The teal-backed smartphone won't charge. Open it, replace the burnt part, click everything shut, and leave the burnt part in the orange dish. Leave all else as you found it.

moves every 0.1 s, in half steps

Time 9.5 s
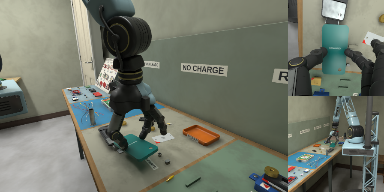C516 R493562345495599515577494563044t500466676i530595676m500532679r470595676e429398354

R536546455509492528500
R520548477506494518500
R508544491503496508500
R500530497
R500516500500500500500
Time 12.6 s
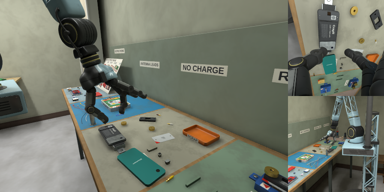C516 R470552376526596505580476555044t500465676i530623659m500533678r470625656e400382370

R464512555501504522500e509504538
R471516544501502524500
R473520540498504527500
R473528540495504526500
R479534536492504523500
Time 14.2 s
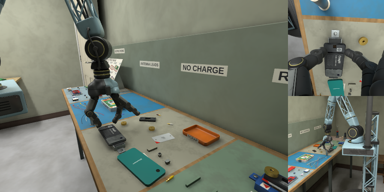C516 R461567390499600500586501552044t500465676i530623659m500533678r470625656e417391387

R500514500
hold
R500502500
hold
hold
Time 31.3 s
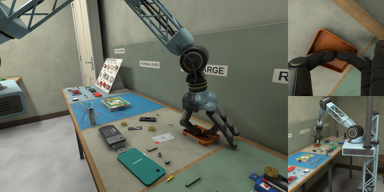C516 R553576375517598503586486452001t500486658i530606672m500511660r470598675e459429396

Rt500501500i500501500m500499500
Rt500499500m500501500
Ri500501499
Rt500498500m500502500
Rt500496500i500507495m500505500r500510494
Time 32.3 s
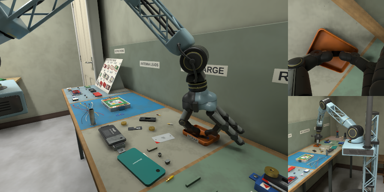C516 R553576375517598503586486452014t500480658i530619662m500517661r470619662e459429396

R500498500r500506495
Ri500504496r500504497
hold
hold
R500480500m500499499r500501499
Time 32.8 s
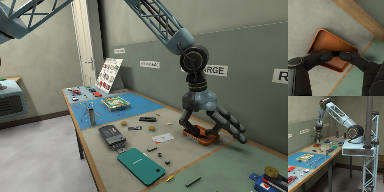C516 R553575375517598503586486452014t500480658i530624657m500517661r470624657e459429396

R498458501t500501500
R490430507499494496500
R478418514498486491500
R457416530498480484500e426418505
R436428541497476480500
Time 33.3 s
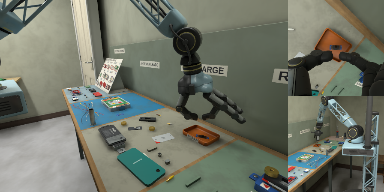C516 R549559378523597504589480459013t500481658i530624657m500517660r470625657e448416396

R420444553496476478500
R414454555496476478500
R410464560497476482500
R407472562496474485500
R408480564497474492500
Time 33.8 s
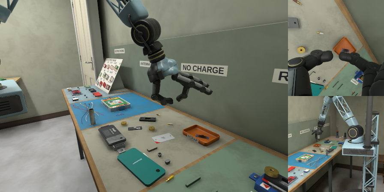C516 R528548392540592507590462480012t500481658i530624657m500517660r470625657e425396390

R407486562496476498500
R408492564496476501500
R406496565497476502500
R407500562497476502500
R408504561495476504500
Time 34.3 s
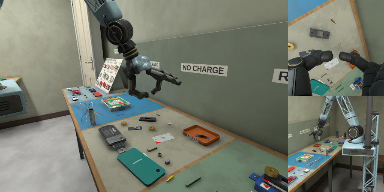C516 R504546408539591512592461501012t500481658i530624657m500517660r470625657e411388389

R408510564496474508500
R410514563494474512500
R411522562493474518500
R412528563491474522500
R420536557492474526500
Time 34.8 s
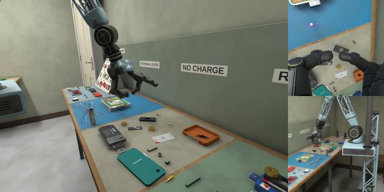C516 R481550425526595514593471524012t500481658i530624657m500517660r470625657e403387396

R430542553492474529500
R441552544492476526500
R452560536492478523500e544536549
R470556523496482518500e548534537
R486546511498488511500
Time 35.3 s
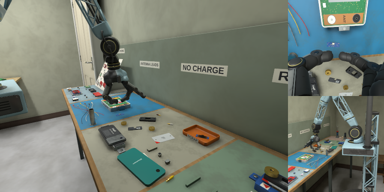C516 R466563435503599511590492544012t500481658i530624657m500517660r470625657e411393408

R497526502
hold
R500500500
hold
hold
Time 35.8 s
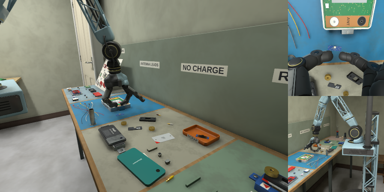C516 R465567436501599511589494546012t500481658i530624657m500517660r470625657e415395409

R500510500500502500500
R500524500500506500500
R500538500500508500500
R500542500500510500500
R500538500
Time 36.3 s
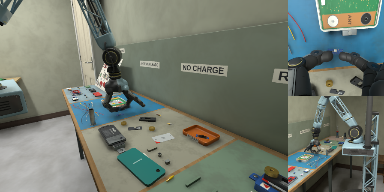C516 R465574436502599510591494540012t500481658i530624657m500517660r470625657e420399411

R500530500502504499500
R500520500
R500512500
hold
hold
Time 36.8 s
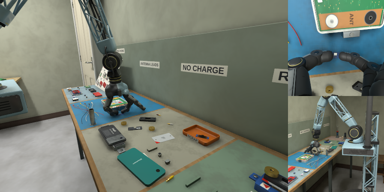C516 R466578436502599511592493540012t500481657i530624657m500517660r470625657e424402411

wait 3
Rt500501500m500498500
Rt500504500m500496500
Rm500496500
Rt500504500m500496500
Rt500504500m500495500
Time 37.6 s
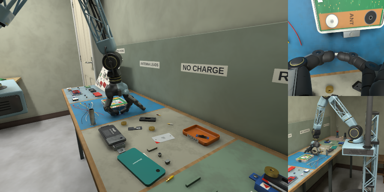C516 R466578436502599511592493540004t500485657i530624657m500512660r470625657e424402411

hold
Rt500504500m500495500
Rt500500499m500497498
Rt500503498i500495505m500493496r500494505
Rt500505496i500493506m500489493r500493506
R500488500t500506496i500493506m500489493r500493506
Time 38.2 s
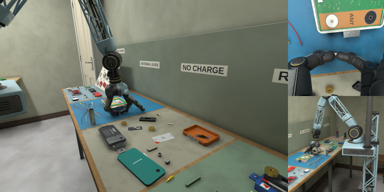C516 R465578436502599511592493540001t500486658i530620661m500511660r470620661e424402411

R500468497t500507496i500492506m500488493r500492506
R498444487501500494500i500492506r500492506
R494426469503498490500i500492506r500492506
R488424441504494485500i500492505r500492505
R488432417502494483500i500492505r500492505
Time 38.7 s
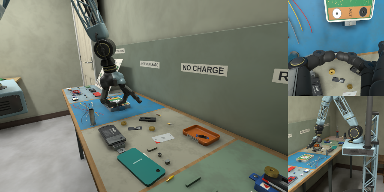C516 R464563428510599513590485542001t500486658i530608669m500511660r470608670e412392402

R486454401500494487500i500492505r500492505
R486472391498492494500i500492504r500492504
R486496388496490501500
R486512388495492506500e512498456
R488532401495492514500i500495502r500495502e541514472
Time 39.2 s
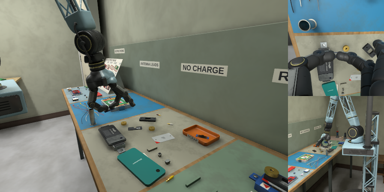C516 R460559400511599512586484548001t500486658i530599674m500511660r470599674e406385383

R492550419497492520500e569528478
R496558445496494518500e576536485
R498552474497496510500e565534494
R498532494498498504500
hold
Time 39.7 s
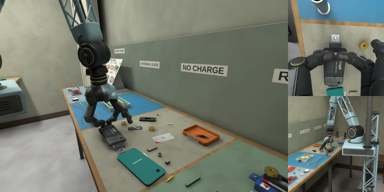C516 R459571391500599511585494552001t500486658i530595676m500511660r470595676e421392379

R500502500
hold
R500500500
R500502500
R498508501
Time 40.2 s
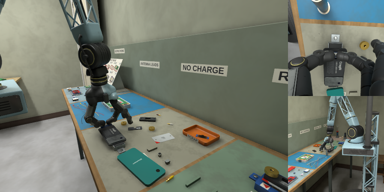C516 R459571391501599511585494552001t500486658i530595676m500511660r470595676e422392380

R498512504
R500514503
R500512500
R500508497
R502504496
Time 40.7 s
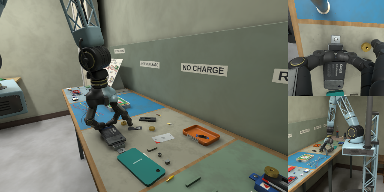C516 R459573391500599511585494552001t500486658i530595676m500511661r470595676e425394379

R504502499
R504502502
R498502501
R494502499
R496502501
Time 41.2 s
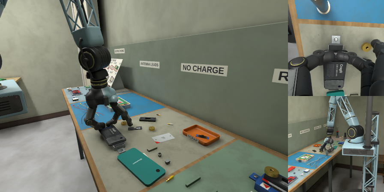C516 R459573391501599511585494552001t500486658i530595676m500511661r470595676e424394379

R500502503
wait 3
Rt500503499m500494497
R498500501t500499500m500499500
Rm500501500
R498498501t500499500
Rt500498500m500502500
R500496500t500497500i500505497m500504500r500505497
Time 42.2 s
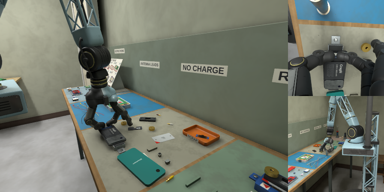C516 R459573391501599511585494552003t500485658i530595676m500512661r470595676e424394379

R500490500t500494500i500516492m500507500r500516491
R500482500t500496500i500517491r500517491
R500468500i500520487r500521487
R500460500i500513490r500515489
R500460500i500512491m500500499r500511491
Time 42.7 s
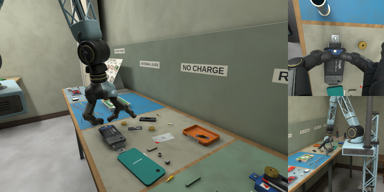C516 R459567391501599511585494552014t500480657i530617663m500518661r470618663e417390380

R500466500r500506495
R502480499r500504497
Ri500502499
hold
hold
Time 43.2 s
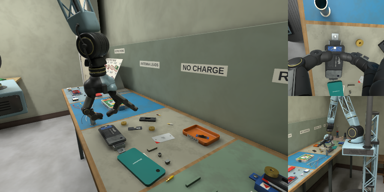C516 R459563391501599511585494552014t500480658i530625657m500518660r470625657e412388381

hold
Rt500497503m500503503
Rt500482515m500518514
Rt500460522m500544521
Rt500441517m500560516
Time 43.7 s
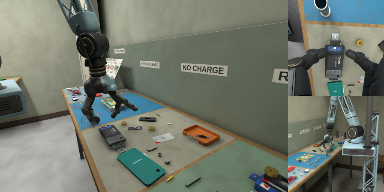C516 R459563391501599511585494552064t500458675i530624658m500545678r470625657e412388381

Rt500446507m500554505
Rt500460497m500534497
hold
Rt500490497
hold
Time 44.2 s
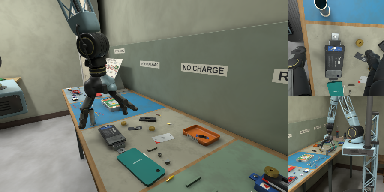C516 R459563391501599511585494552152t500408676i530624658m500590678r470625657e412388381

R501500502500502500500t500502500m500497500
R504500502500504500500t500507500m500493500
R508500501497506500500t500510500m500490500
R513500500497508500500t500510499m500489500
R520500503498510501500t500509499m500489500
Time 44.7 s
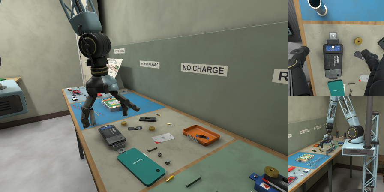C516 R461563391501600510588494548135t500419676i530624658m500578678r470625657e413388383

R526500505497512502500t500508500m500489500
R535500506496514501500t500507500m500489500
R543500510496516501500t500507500m500489500
R548502507496518501500t500507500m500489500
R552502506496518501500t500507500m500489500
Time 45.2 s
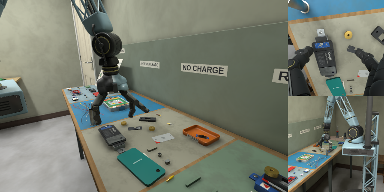C516 R471563393500600506594497535109t500429677i530624658m500561678r470625657e416391389

R553502508496518501500t500508500m500489500
R552504509496518501500t500508500m500489500
R552506509496516501500t500509500m500488500
R547506510496516501500t500509500m500488500
R542506506496516498500t500509500m500488500
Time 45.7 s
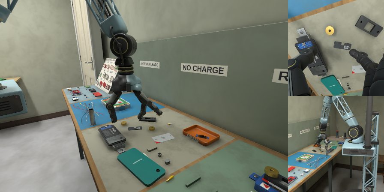C516 R484564395500600503598500521081t500440677i530624658m500544678r470625657e423396397

R534508505496514498500t500509500m500488500
R527508502497512500500t500509500m500495500
R520508503497510500500t500509499m500495499
R514506502497508500500t500510499m500496499
R507506502t500511500m500496500
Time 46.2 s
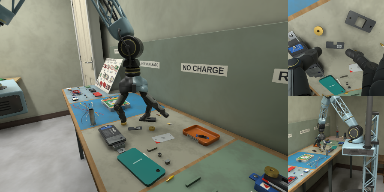C516 R489566395500600500599500511059t500452676i530624658m500535678r470625657e426400402

R503506500500502500500t500512500
Rt500507500m500500501
R500500500t500503499i500500499m500494499r500499501
Rt500501500i500501499m500499500r500500499
Rt500504500
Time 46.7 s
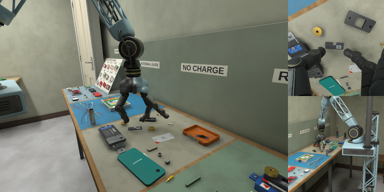C516 R490567396500600500599500511046t500461676i530621660m500531678r470623658e427400402

R500502500m500497499r500500499
R500512500t500501500m500502500
R499522498500502500500t500502500
R499528498i500503497
R499528498t500502500r500505496
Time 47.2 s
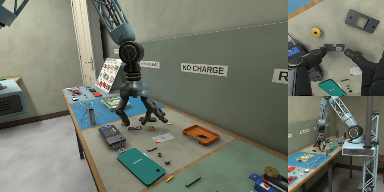C516 R489571395500600500599500510045t500464676i530623659m500532678r470619662e430402403

R498524501
R500516500
Rr500504496
hold
hold
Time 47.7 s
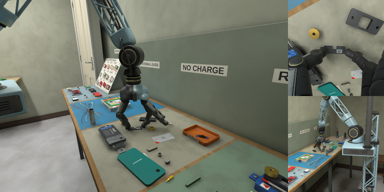C516 R489574395500600500599500510044t500465676i530622659m500533678r470621660e432404403

Rt500502500i500502498m500499500
Rt500505500m500495500
hold
Rt500505500
Rt500505500m500496500
Rt500505500m500496500
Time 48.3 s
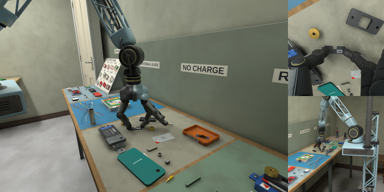C516 R489574395500600500599500510035t500470676i530621660m500528678r470621660e432404402

Rt500499500m500499500
Rt500507498i500502498m500489497r500502498
Rt500515495i500498501m500477492r500499501
Rt500522492i500494505m500468487r500495504
Ri500493506r500493506
Ri500494504r500492506
